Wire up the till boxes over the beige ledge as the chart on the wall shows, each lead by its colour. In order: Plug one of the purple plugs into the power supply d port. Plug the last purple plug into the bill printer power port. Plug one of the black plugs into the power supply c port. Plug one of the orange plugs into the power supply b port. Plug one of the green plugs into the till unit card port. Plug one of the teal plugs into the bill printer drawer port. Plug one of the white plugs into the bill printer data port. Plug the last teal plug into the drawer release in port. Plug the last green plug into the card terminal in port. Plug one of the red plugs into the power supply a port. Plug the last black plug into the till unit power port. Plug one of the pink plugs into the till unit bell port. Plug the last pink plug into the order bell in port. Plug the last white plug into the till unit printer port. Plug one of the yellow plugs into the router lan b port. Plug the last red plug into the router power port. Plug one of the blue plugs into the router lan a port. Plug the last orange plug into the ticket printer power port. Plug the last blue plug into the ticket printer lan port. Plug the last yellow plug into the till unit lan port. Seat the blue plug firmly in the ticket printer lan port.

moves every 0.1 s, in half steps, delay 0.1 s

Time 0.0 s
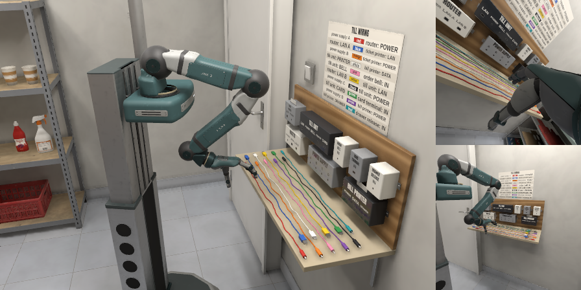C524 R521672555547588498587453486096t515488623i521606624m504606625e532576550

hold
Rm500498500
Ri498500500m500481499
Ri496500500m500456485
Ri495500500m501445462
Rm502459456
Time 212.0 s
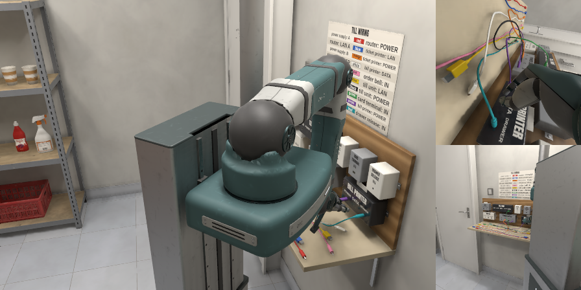C524 R603670501581555518479499598000t515536624i516557625m506543574e570549467

Rt500503500i501495500
Rt500504501
R502500499t500504500
R504500500t500501499i500497499
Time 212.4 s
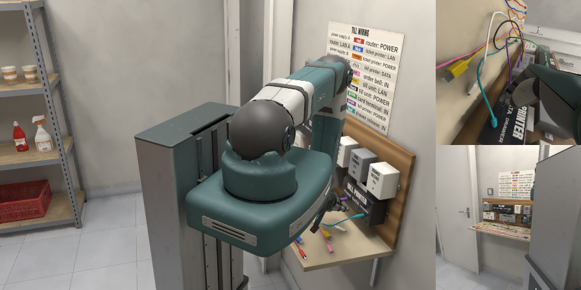C524 R603670501581555518479499598000t515539625i517552626m506543574e570549467

R507500501t500507497i501491497m500500498
R507500501t501504498i501494498m500500497
R507500501500500500500m500500497
R509500500t501504499m500500497
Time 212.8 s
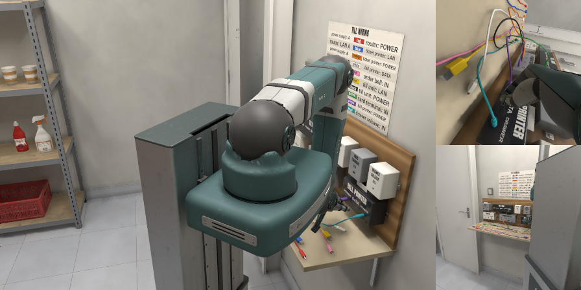C524 R604670501582555518479499598000t515540624i517551625m506543572e571550467

R509500500500500500500t500505499m500500497
R507500501500500500500t500504499i500496499
R507500501
R507500501500500500500
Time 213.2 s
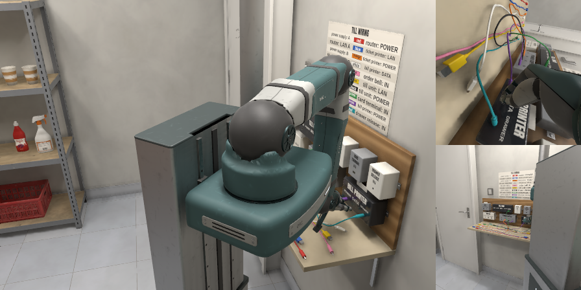C524 R606670502582555517480500598000t515540624i517551626m506543569e571550466

hold
R503498501500500500500i501496499
hold
hold
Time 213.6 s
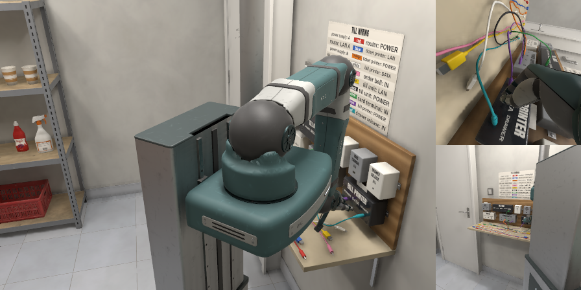C524 R607670502582555517480500598000t515540624i517551626m506543569e572550466

R475494493500496500500
R453484488501494502500t500501499i500499500
R457460491501498508500t500494500i499508501m500500503
R470444496502502514500t500488500i498515501m500500505
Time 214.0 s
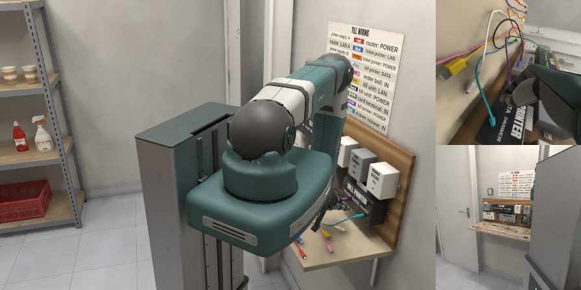C524 R601668501581556519478499598000t515539624i517551626m506543569e569545467

R478454501503508523500t500488500i498519501m500500505
R481472502504512529500i499513500
R480486504503514531500i499505499
R480490504503514531500t500499500i500500499
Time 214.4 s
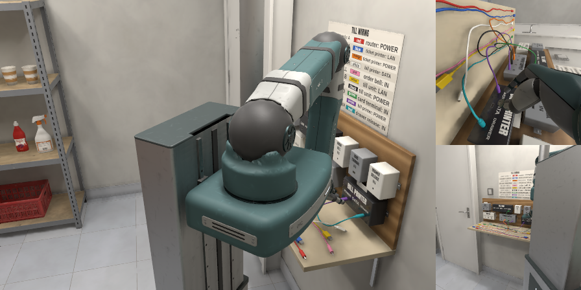C524 R595659501571569515485494599014t515527624i515568627m506543574e566533466

R480494504503516531500
R480496504503516531500
R480496504502518530500
R480496504502518530500
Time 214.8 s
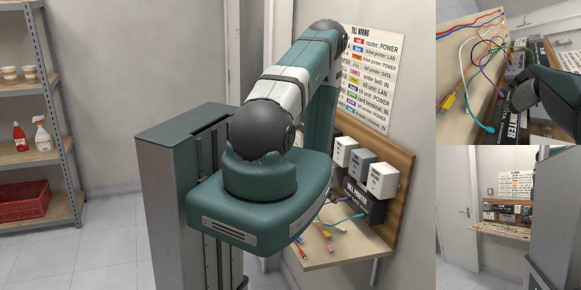C524 R591659501556582510497490599014t515526624i515567626m506543574e564528465

R480498504502518530500
R480498504501520528500
R480498504500520529500t500501500
R478498505500520529500
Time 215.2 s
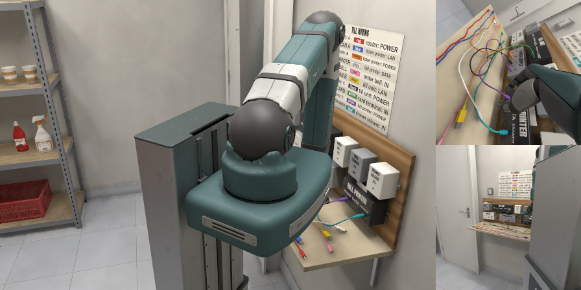C524 R586659502538592505513490599014t515526624i515567626m506543574e562524465

R477502503499520527500
R480508504501522526500
R480518504499524527500
R481532502498522525500
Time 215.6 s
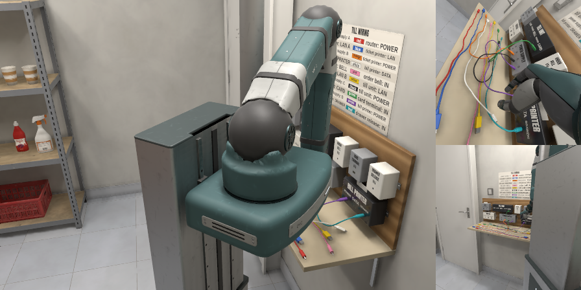C524 R581660503519598500530494595013t515527624i515567626m506543574e560522465

R487548501498514516500
R494558501
R498540501501502502500
hold
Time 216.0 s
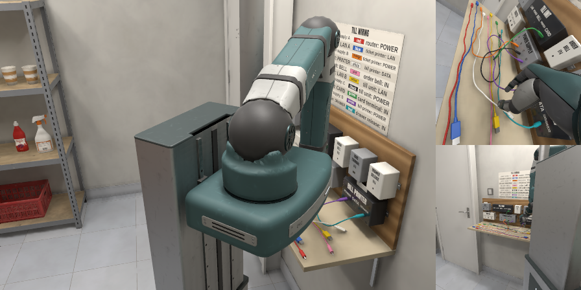C524 R578669503506600497541500591013t515527624i515567626m506543574e561529468

hold
hold
hold
R505518498502510505500i500499500
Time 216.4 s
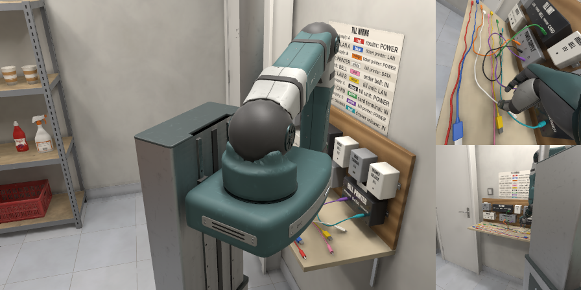C524 R578671503506600497542500591013t515527624i515567626m506543574e561531468

R508534494507520510500t501506498i501493498m500500499
R508542494507520510500t500503500i500497500m499500500
R507542495504516509500t501508498i501492498m500500499
R505534496t501515496i502485495m500500497
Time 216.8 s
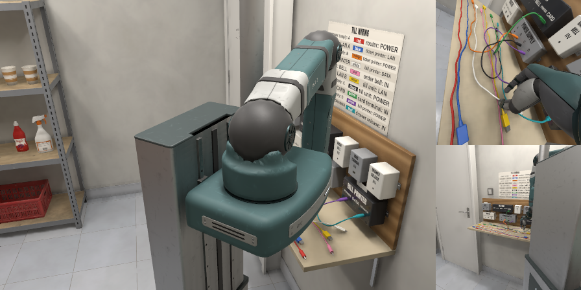C524 R579677502500600500551500586007t515531623i516563625m506543574e563537469

R501526497t500501500i500498499m500500501
R500514500502500499500t500505499i500495499m500500499
R500504500t499491503i498510503m500500502
hold
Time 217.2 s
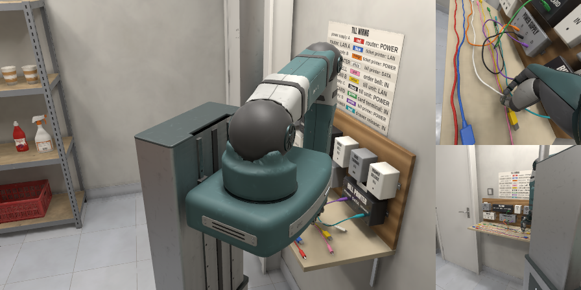C524 R579683502498600501554500584000t516538622i517555623m506543573e564543470

hold
hold
hold
hold
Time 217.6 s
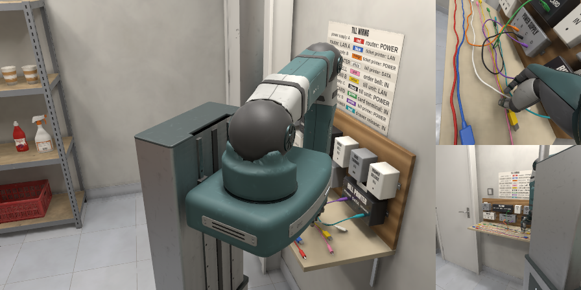C524 R579683502498600502554500584007t515531624i515563625m506543574e564543470

R500500500t500506500i500497500
R500502500
Ri500496500
Rt500505500i500496500
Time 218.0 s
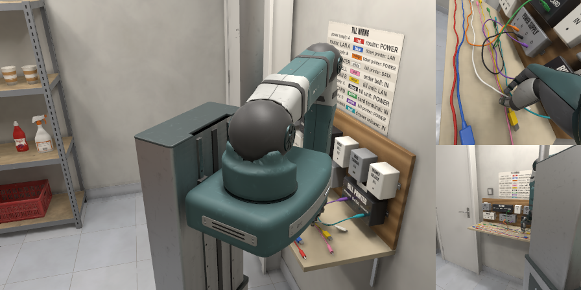C524 R579683502498600502554500584002t515535624i516561625m506543574e565543470

Rt500504500i500496500
Rt500504500i500496500
Rt500505500i501496500
R498498501t500506500i501495500
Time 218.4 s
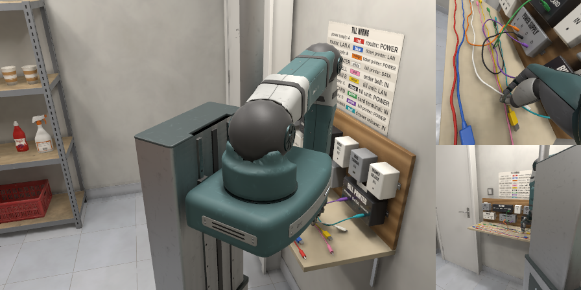C524 R579683502498600502554500584000t515539625i516557626m506543574e565543470

R491488504500498500500t500507500i501495500
R483474510500496500500i501493499
R475464513500494500500i501492498
R469462514503496503500t500509497i501493498
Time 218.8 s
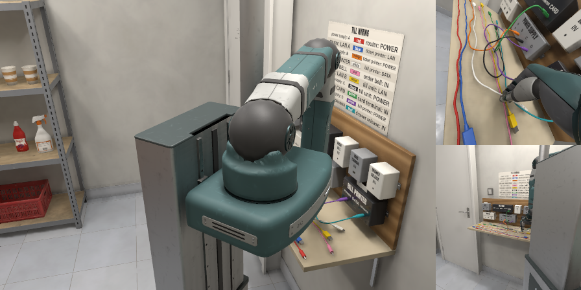C524 R576679504498600502552500585000t516540626i516555627m506543574e562538470

R472470510510508507500t500514496i501490497m500500498
R479480507515520513500t500517494i502485495m500500497
R483490501518526516500t501518494m500500497
R487494499521526517500m500500497
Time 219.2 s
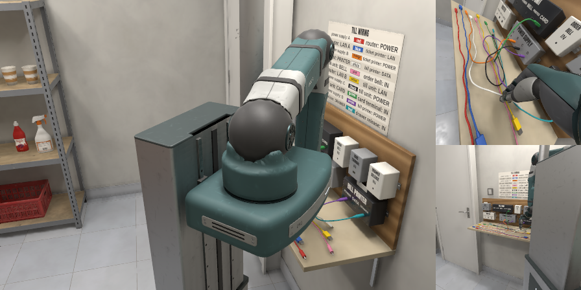C524 R572674506492599510559497580000t515540626i516555626m506544572e559535471

R486498498521526517500m500500497
R488500497521526517500m500500497
R493506494521526517500m500500497
R497512493521526517500m500500497
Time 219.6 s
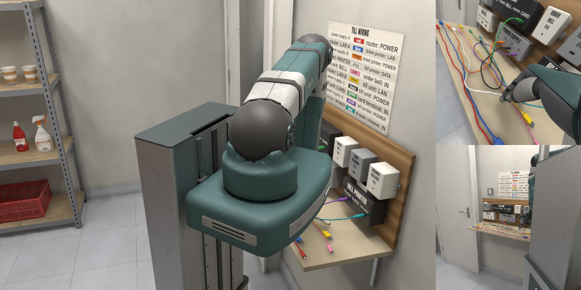C524 R568673506483595527575494566000t515540626i516555626m506544568e559537472

R502518490521526517500m500500497
R506522489521526517500m500500497
R506524489521526517500
R506528489521524517500m500501498
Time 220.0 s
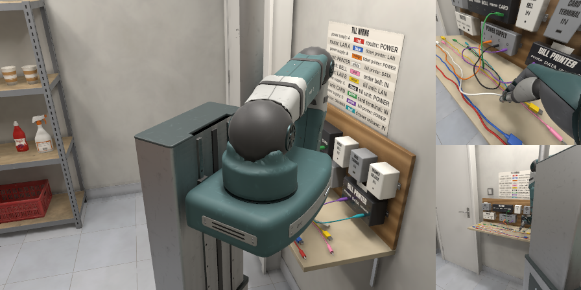C524 R569677505478587545587496549000t515540626i516555626m506544564e561545472

R506538489517520514500
R506544489511514510500m500501499
R505540491506508504500
R501530493
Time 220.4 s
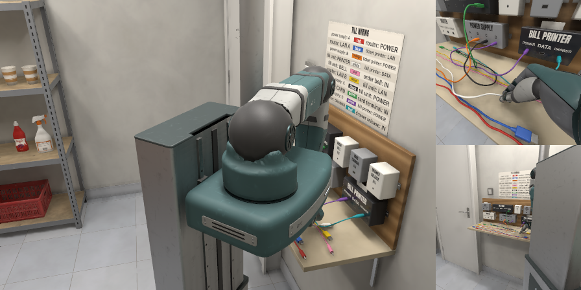C524 R570685503477579557593500537000t515540626i516555626m506545563e563557472

R500516496500500500500
hold
hold
R500500500500500500500
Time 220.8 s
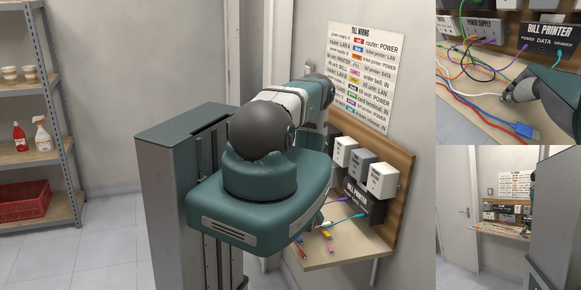C524 R570688503478579558593500536000t515540626i516555626m506545563e563561472

hold
hold
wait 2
Rt501514496i502489496m500500501
Rt500501498i500499498m500499505
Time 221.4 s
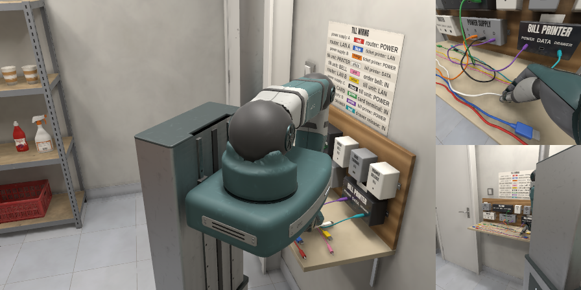C524 R570688503478579558593500536000t515540626i516555626m506545563e563561472

Rt500489499i500509499m500499509
Rt500488499i499510499m500499506
Rt500485498i499512499
Rt500492499i499506500m500500502
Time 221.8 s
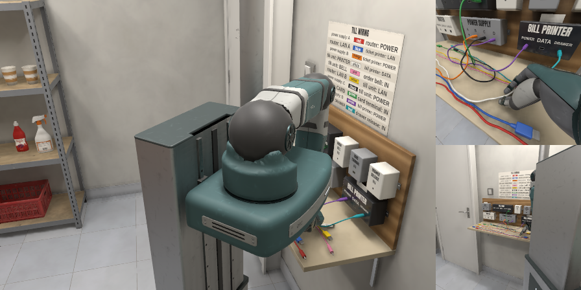C524 R570688503478579558593500536007t515532625i516563625m506544571e563561472

Rt500497500i500502500
Rm500500502
Ri500499500m500500502
Rm500500502
R500488500
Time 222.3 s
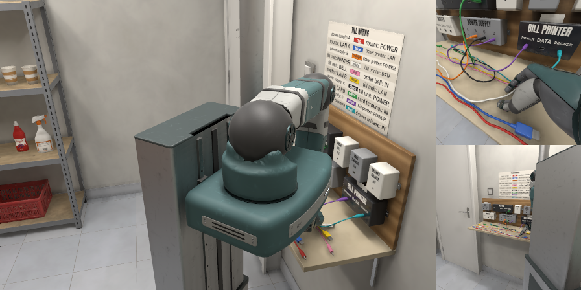C524 R570688503478579558593500536013t515527625i515567625m506543573e563561472

R501472497498500501500
R508458483495500498500
R516448467490500493500
R522448451485498491500
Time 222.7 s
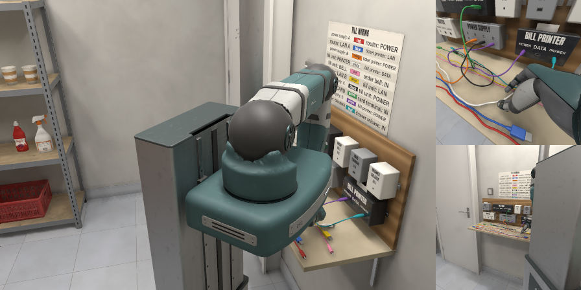C524 R571681500479580555593500536013t515527625i515567625m506543574e564556471

R529456437481498491500
R534474428477500493500
R534494424477500493500
R532508429477498493500
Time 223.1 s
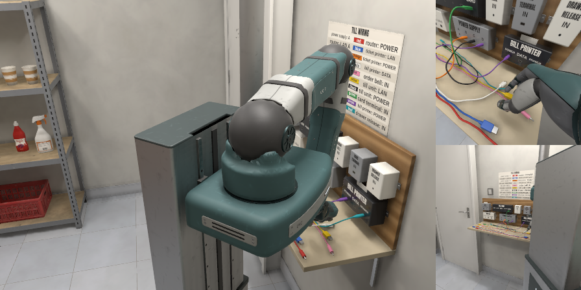C524 R578674486484589543593499537013t515527625i515567625m506543574e571543466

R529514441482498495500
R519512463488500497500
hold
R503500497
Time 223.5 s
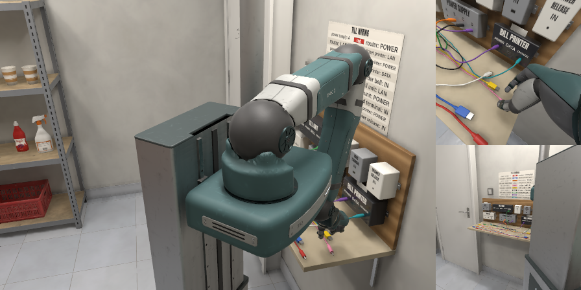C524 R582676475487594532592500538013t515527625i515567625m506543574e578542459

hold
Rt500503500i500498500
R498500510497492497500t500505499i500497499
R495502524491478491500t500502500i500499500
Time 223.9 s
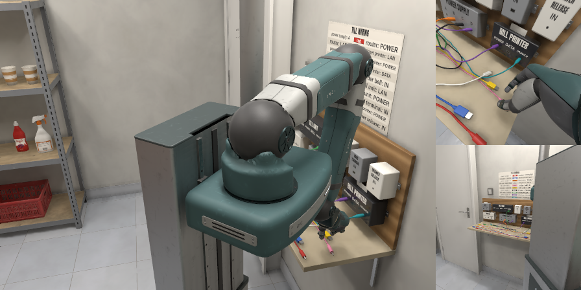C524 R583676475487594532592500538011t515528625i515566625m506543574e578542459

R492502532487470486500t500506498i500494499
R492502532485470487500t501515495i502486496m500500497
R493502534486470489500t500501500i500501500m499500500
R490502533488470488500t501506499i501496499m500500499
